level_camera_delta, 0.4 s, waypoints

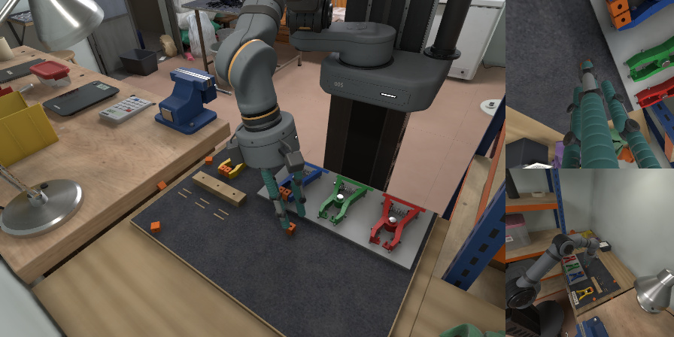R 41 462 399, 21 96 -16, 39 7 92, 33. Base. Camera 529, -4 65 76, 100 7 0

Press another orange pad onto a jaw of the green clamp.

R497518502515472526500 B500500500
